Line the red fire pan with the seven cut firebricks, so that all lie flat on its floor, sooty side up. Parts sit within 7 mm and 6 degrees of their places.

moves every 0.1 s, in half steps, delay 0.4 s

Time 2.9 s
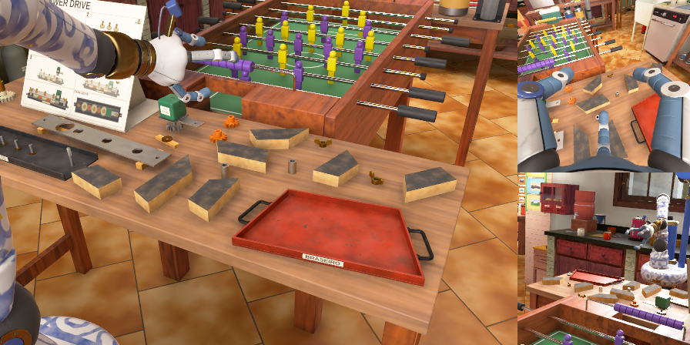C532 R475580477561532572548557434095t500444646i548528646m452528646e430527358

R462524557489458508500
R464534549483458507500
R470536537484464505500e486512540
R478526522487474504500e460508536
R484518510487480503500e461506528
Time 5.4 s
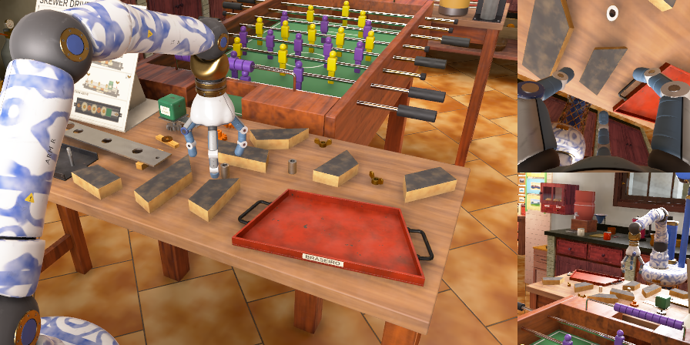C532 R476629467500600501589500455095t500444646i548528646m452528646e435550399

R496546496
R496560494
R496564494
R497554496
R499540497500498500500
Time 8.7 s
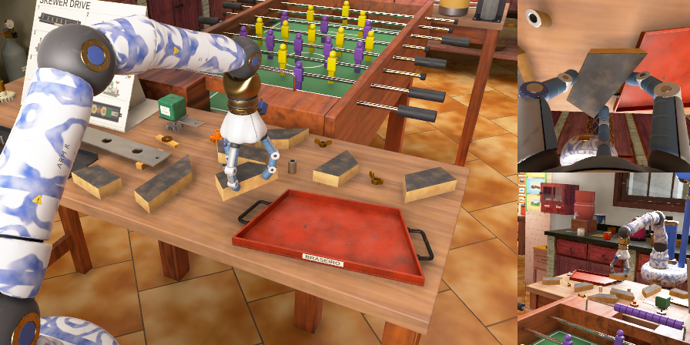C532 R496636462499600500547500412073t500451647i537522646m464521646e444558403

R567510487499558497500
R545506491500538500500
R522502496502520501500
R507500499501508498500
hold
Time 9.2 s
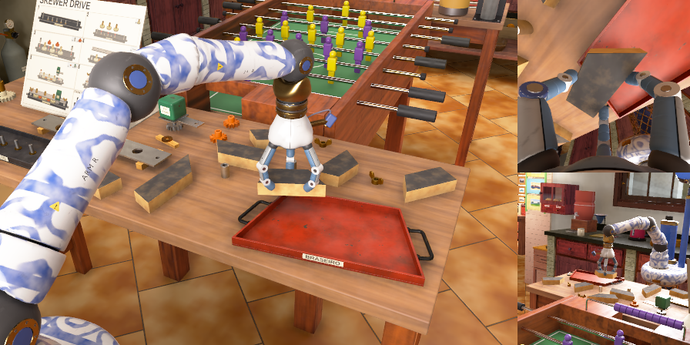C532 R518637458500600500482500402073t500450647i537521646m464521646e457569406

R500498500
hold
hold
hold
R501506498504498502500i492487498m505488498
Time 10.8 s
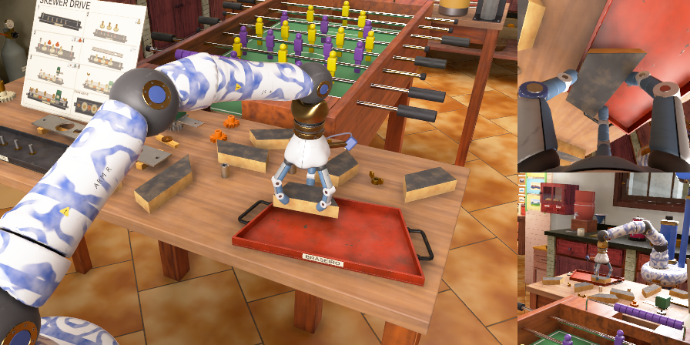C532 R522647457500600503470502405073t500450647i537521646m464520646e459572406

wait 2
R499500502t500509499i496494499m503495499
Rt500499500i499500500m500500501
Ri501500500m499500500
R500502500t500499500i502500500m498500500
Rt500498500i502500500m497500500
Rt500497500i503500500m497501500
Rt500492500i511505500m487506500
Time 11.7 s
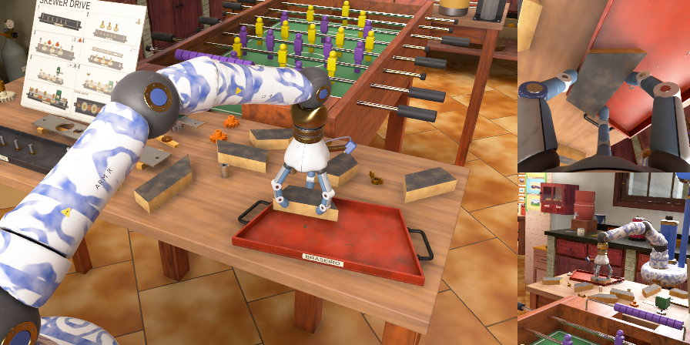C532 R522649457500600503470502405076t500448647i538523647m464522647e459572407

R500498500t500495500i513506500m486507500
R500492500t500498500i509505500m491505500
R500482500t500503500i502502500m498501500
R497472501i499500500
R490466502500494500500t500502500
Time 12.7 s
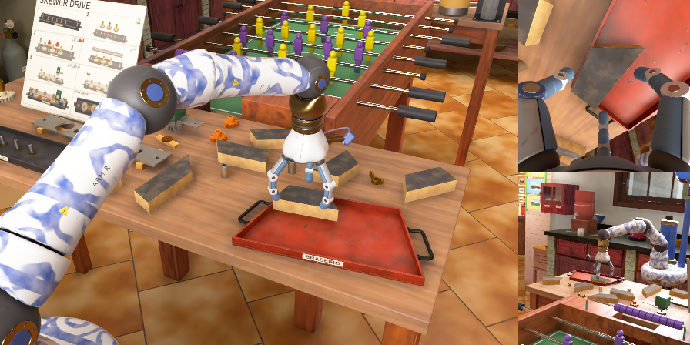C532 R520642458500600503476503403097t500444647i549528647m451528647e457569406

R370482531500412500500
R369484533500410500500
R368486535498408499500
R368492535497408501500
R370498535497410501500
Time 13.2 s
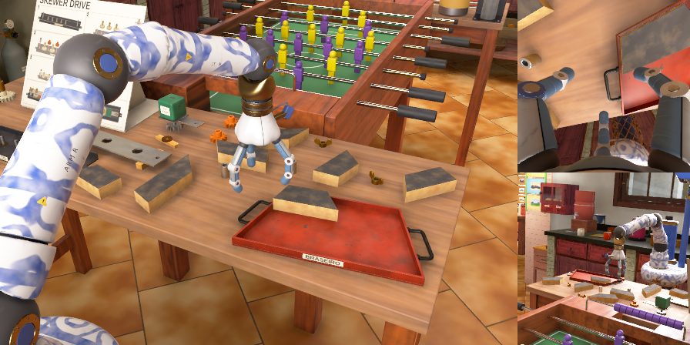C532 R491637466500600502542502409096t500444647i549528647m451528647e440556403

R369502533499410502500
R369506533499410502500e453500503
R368510535499408502500
R368516536500408500500
R373518535500410500500
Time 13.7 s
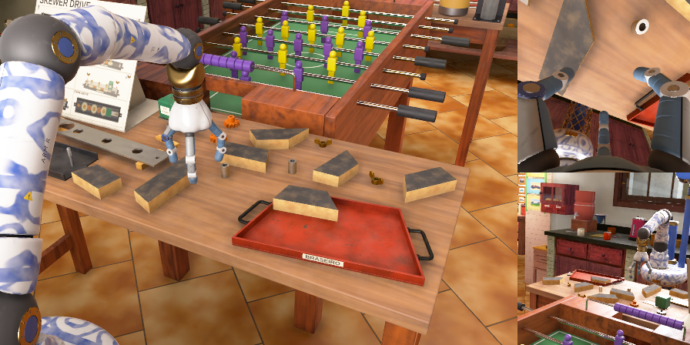C532 R457635474500600501595500469096t500444647i549528647m451528647e427551401

R375520531499414502500
R386520530499422502500
R405518524499434502500
R441510515499458502500
R469506509500478500500
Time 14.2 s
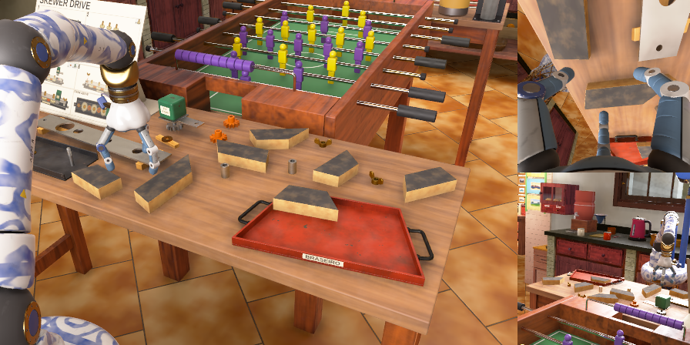C532 R423639483500600500587500549096t500444647i549528647m451528647e417555405

hold
hold
hold
hold
R500502500
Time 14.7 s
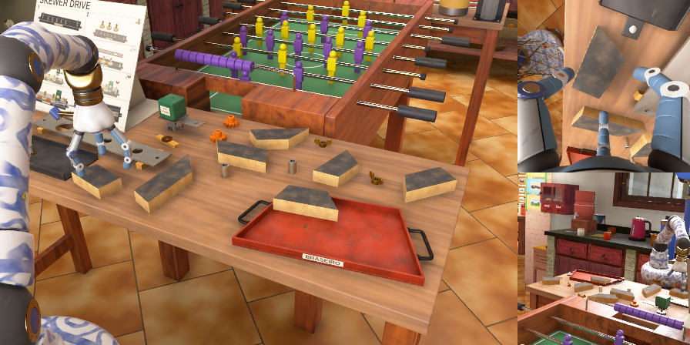C532 R408642487501600500565500576096t500444647i549528647m451528647e412560408

R496514498
R495526497
R494530499499498502500
R496528500t500501500i498499500m502498500
R498522499t500507500i493496500m507496500
R498514499t500511500i490494500m510494500
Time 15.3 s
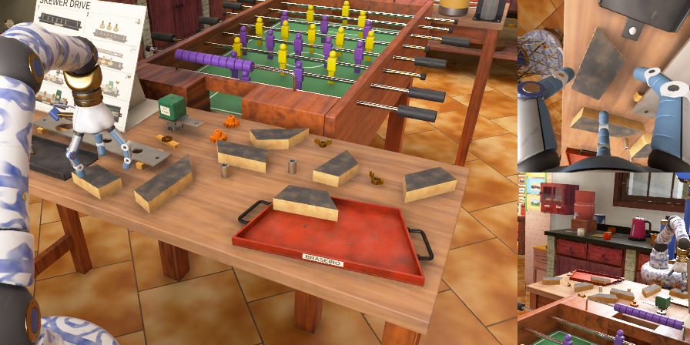C532 R408644487501600500566500576096t500444647i549528647m451528647e412560409

R500506500i490494500m510494500
Rt500499500i498499500m502499500
Rt500504499i495497499m505497499
Rt500510498i489493498m511493498
Rt500514498i486491497m514491497
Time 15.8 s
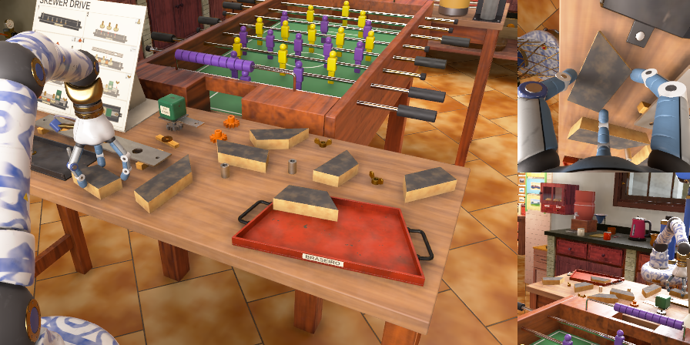C532 R407649487500600499565501576082t500451647i542524647m458525647e412562410

hold
Rt500517497i487489497m512489497
hold
Rt500516498i489488498m510489498
R500492500
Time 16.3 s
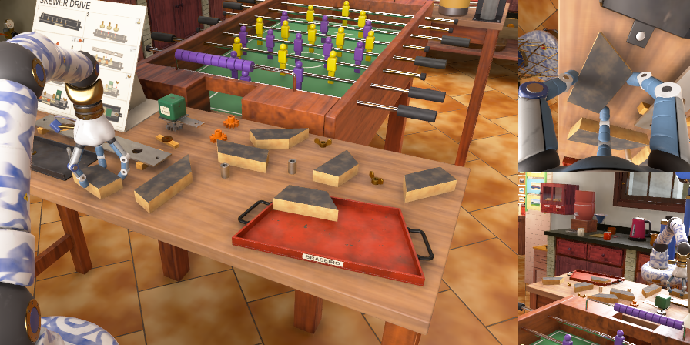C532 R407650487500600499565501576073t500452646i536523646m465523646e412562410

R500484500i490487497m509488498
R500468500
R503456499
R513452493i491487497
R530458486500496500500
R557466471500494500500m508488497
R581474460500490500500
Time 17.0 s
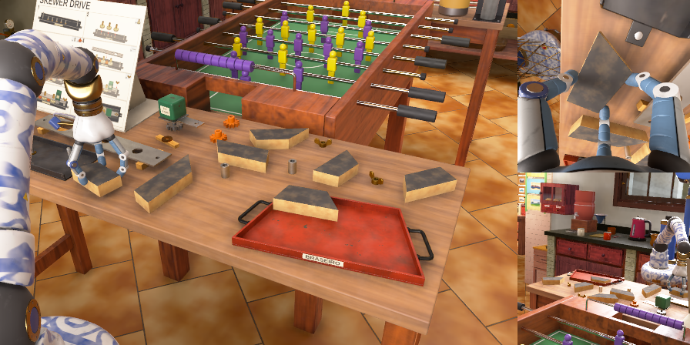C532 R407645487500600500565500576072t500451647i535522646m465522646e412560408

R594478451500488500500
R600480447499488502500i492487497m507488497
R603480447499488502500
R606482446498488499500
R607486448498488499500
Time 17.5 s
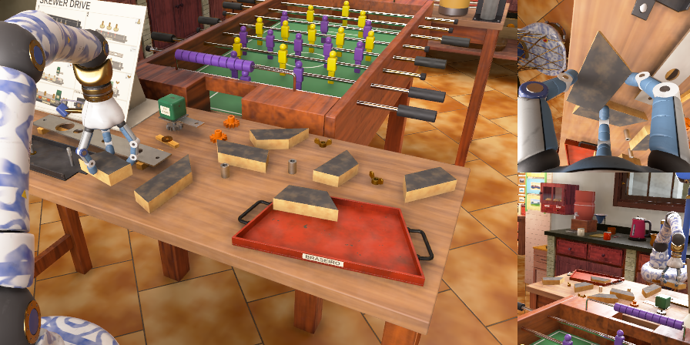C532 R420636480500600500560500580072t500451647i536522646m465521646e419550401

R605490447498488499500i493487497m506488498
R605496447500488500500
R605498447500488500500
R605502447497488501500
R605504447497490501500m505488497
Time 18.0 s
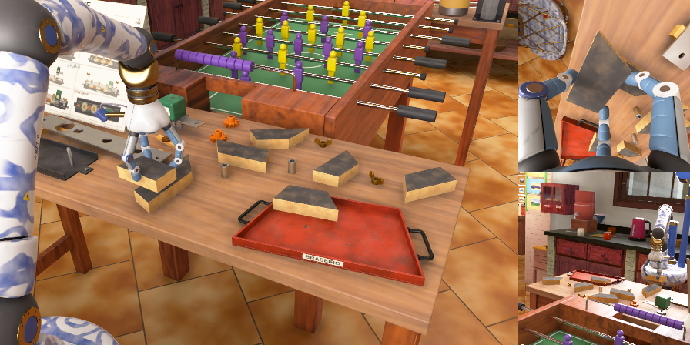C532 R448633467500600500551500586072t500450647i536521646m465521646e431542391

R605510447500490500500
R602512448500488500500
R604514449500488500500
R601516450500488500500
R590514454500490500500
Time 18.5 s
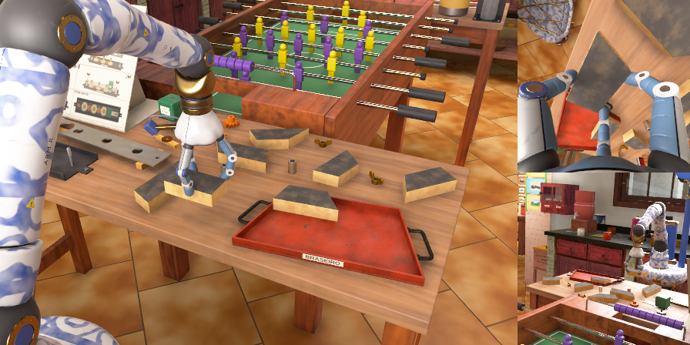C532 R475633453500600500542500591072t500450647i536521646m465521646e441540386

R576514460498490499500
R551510474
R526504488
R509500496501500498500
hold
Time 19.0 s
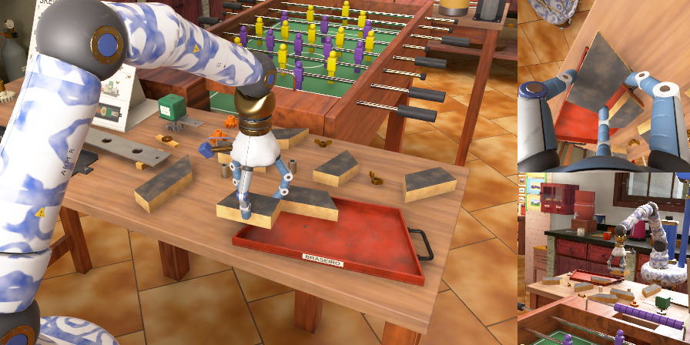C532 R501637440499600500532500595072t500450647i536521646m465520646e453543384

hold
hold
R501502503497500501500
R503508504
R503518504
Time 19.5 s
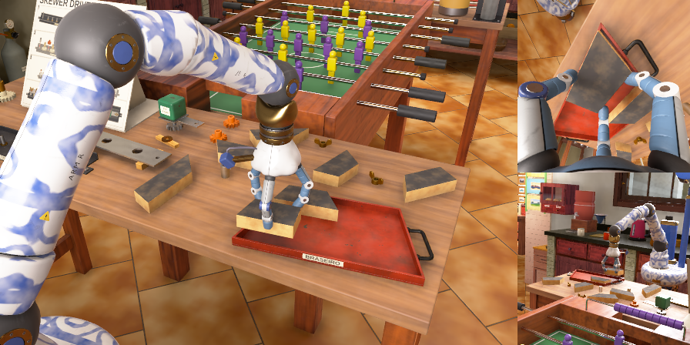C532 R507639437500600500530500595072t500450647i536521646m465520646e455544383

R501524503
R500524500
R500522500
R495520497
R491516496
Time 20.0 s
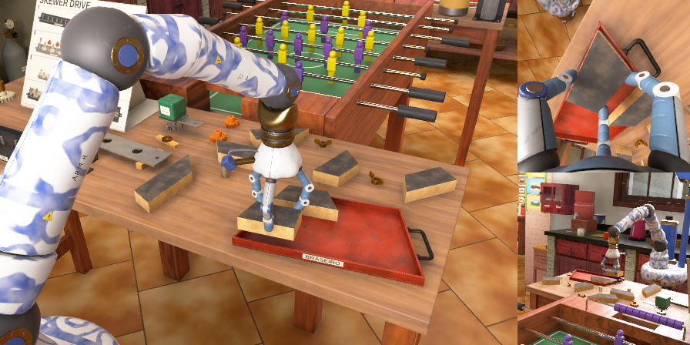C532 R507642438500600499530501595072t500450647i536521646m465520646e456546385

R493512496
R496508498
hold
hold
hold
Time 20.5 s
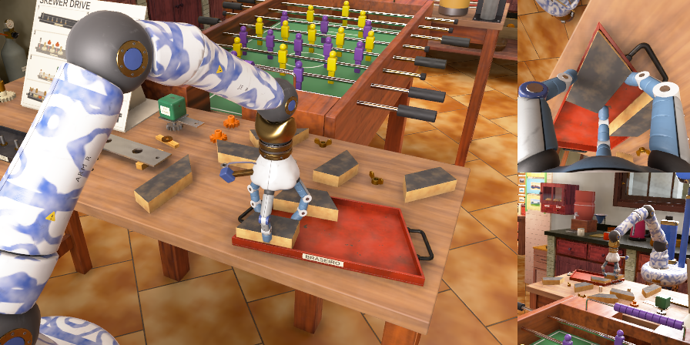C532 R506647438500600499530501595072t500450647i536521646m464520646e457547386

hold
R500502500t500513498i495490498m505493499
Rt500505500i498497500m501497500
Rt500499500i501500500m499500500
Rt500499500i501501500m499500500
Rt500499500i502501500m498501500
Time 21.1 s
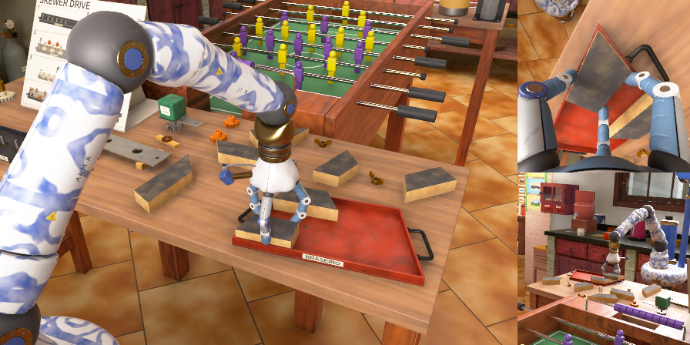C532 R506648438500600499530501595072t500450647i536521646m464520646e457547386

Rt500498500i503501500m498501500
Rt500495500i507503500m493503500
Rt500492500i512505500m487506500
R500492500t500496500m490505500
R500484500t500500499i506503500
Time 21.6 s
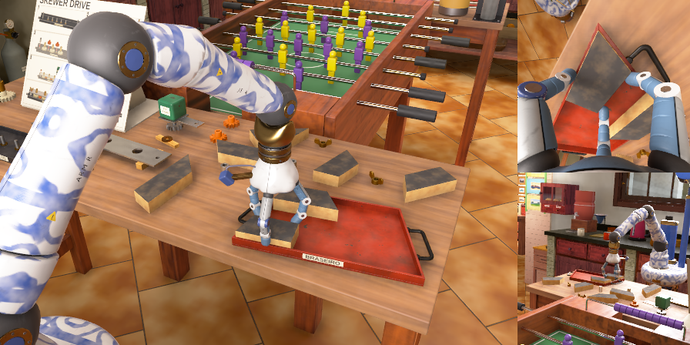C532 R506648438500600499530501595078t500447647i537523646m463522646e457547386

R500474500t500503500i502501500
R499468502500496500500
R496472512500480500500
R492478525500462500500
R487484538499440502500
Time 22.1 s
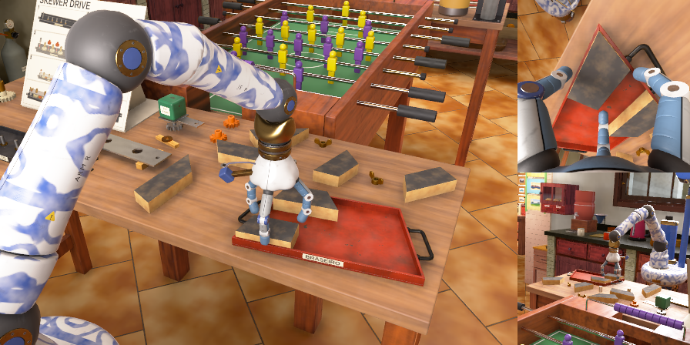C532 R506645438500600499530501595097t500443647i549528647m452527646e456546386

R484486550501424503500
R481490555501414503500
R481494555502412501500
R482498549502420501500
R484500541502432501500
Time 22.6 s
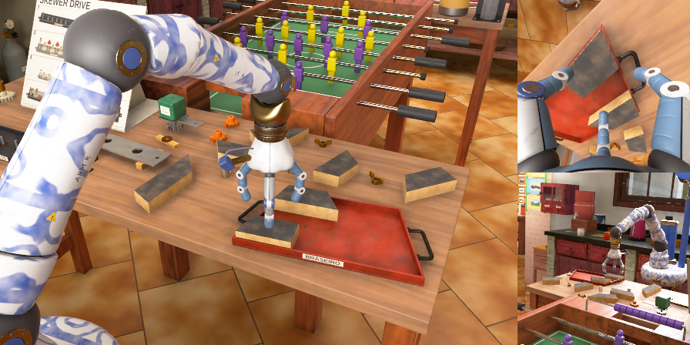C532 R503640445500600499490501599096t500444647i549528647m451528646e457547386

R490502529502454501500
R495502513502476501500
R499500506
R500500500500498500500
R500500500
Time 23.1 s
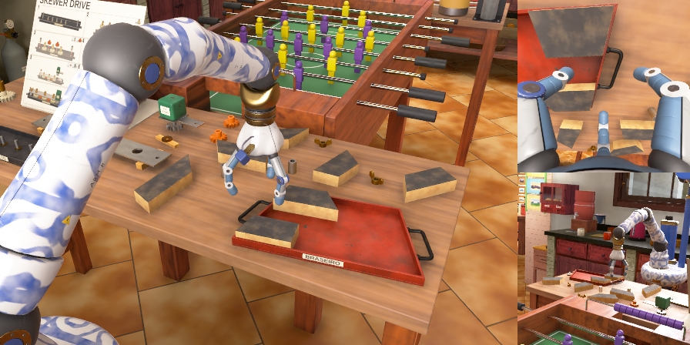C532 R499639457500600499432501573096t500444647i549528647m451528646e460552390

hold
hold
B504498500
B510494500
B517490500
B524487500
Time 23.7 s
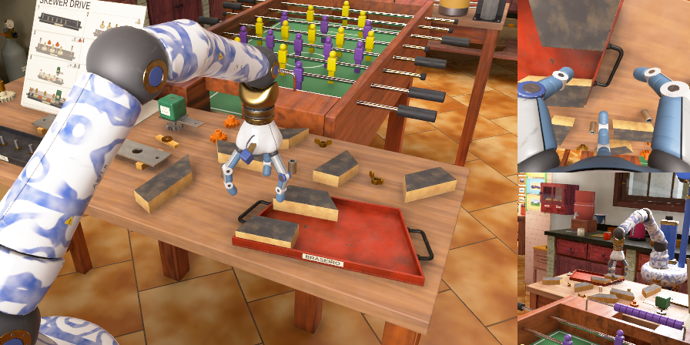C532 R499639457500600500429500570096t500444647i549528647m451528646e460552391

B530483500
B535480501
B539478501
B541477500
B542477500
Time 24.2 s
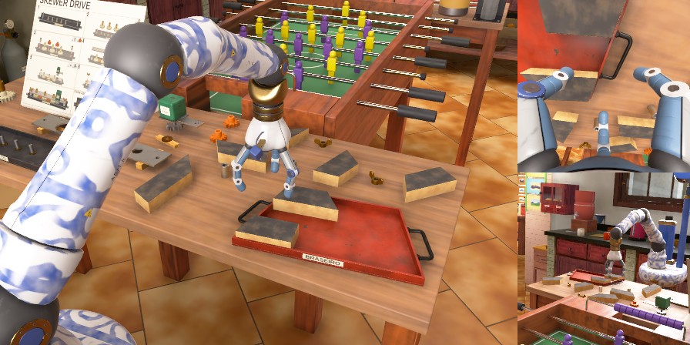C532 R506639463500600500429500570096t500444647i549528647m451528646e468552398

B542477500
B541477501
B538478501
B535480500
B529484500
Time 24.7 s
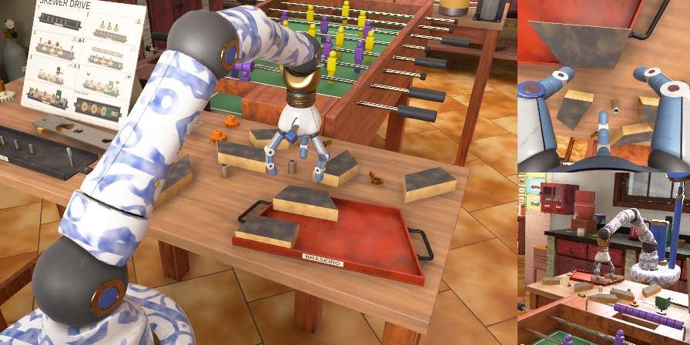C532 R524639479500600500429500570096t500444647i549528647m451528646e487552414

B524487500
B517491500
B510494500
hold
hold
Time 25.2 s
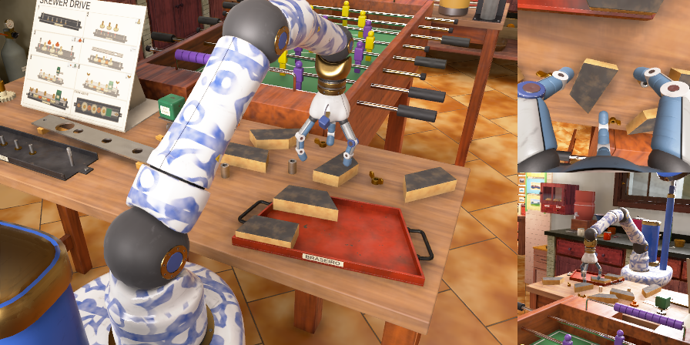C532 R540639493500600500429500570096t500444647i549528647m451528646e502552426

hold
hold
hold
hold
R504512502
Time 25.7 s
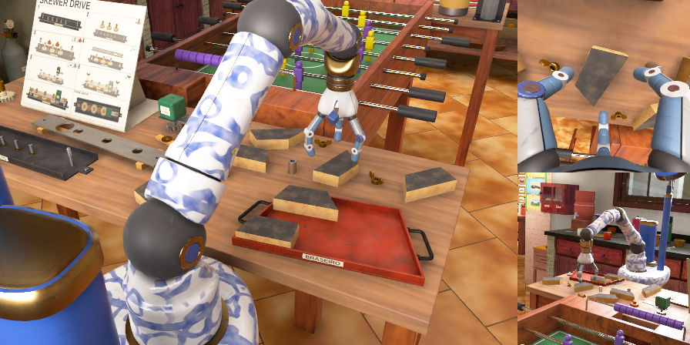C532 R543639495500600500429500570096t500444647i549528647m451528646e504552428

R509526504500498500500
R507534504
R504532502
R500528500
R500524500t500503500i498499500m503499501
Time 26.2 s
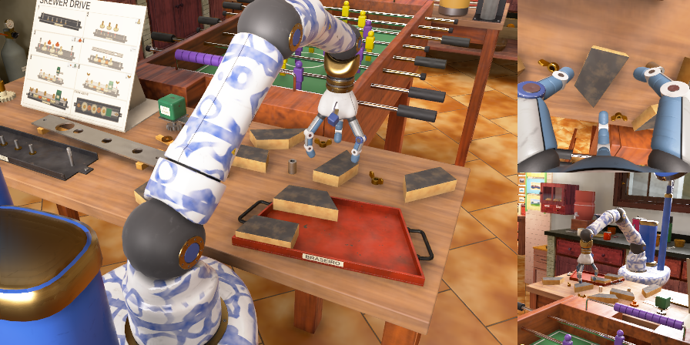C532 R544642496500600500428500570096t500444647i549528647m451528646e505554429

R502518501t500508500i493496500m508496501
R500512500t500511500i490494500m511494500
R500506500t500510500i490494500m510494500
R500502500t500500499i499500500m500499500
Rt500504499i495496499m505496499
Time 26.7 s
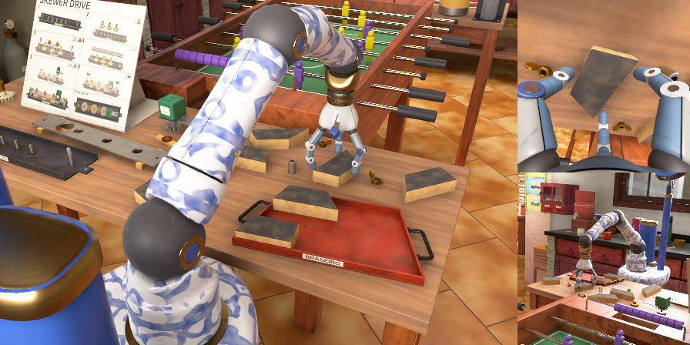C532 R544649496500600500428500570090t500447647i546527647m454526647e506557431

Rt500510499i489492498m511492498
Rt500513498i486490497m515490497
Rt500513498
Rt500517497i489490497m514488496
Ri490490498m512487497
Rt500516498m511487497
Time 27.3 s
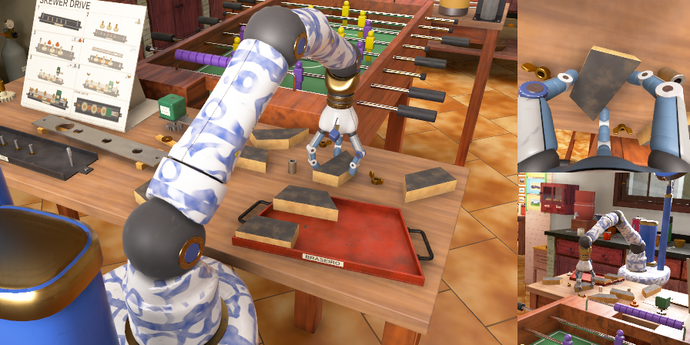C532 R544650496500600500428500570075t500451647i537523646m462523646e506557431

R500494500
R500484500i491489498m510486497
R500466500
R501452498
R500444496503508499500
R500448487500520500500i493489498m510486497
R503456472500542500500
R503470459500562500500
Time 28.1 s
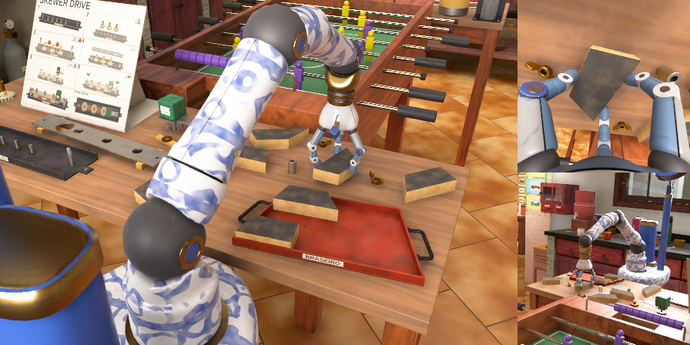C532 R544645496500600500428500570073t500451647i535522646m464522646e505555430

R505474446498580499500
R506476440498588499500i494489497m509486497
R506478440498590499500
R506480440498590499500
R506480438498592499500i495489498m508486497
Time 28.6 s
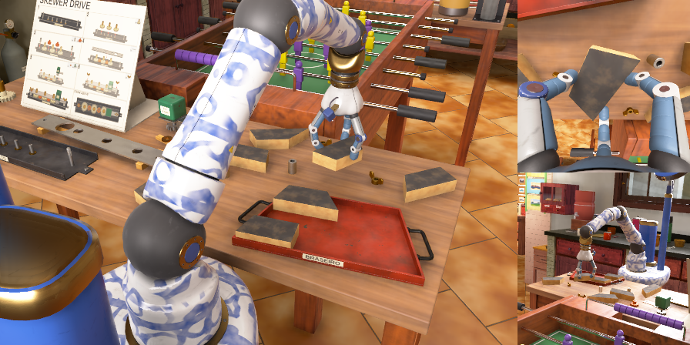C532 R545635490500600501457499590073t500451647i535521646m464522646e501547424

R506482438498592499500
R508486439498590499500
R508488439498590499500
R508490439498592499500i496488498
R508492439498592499500
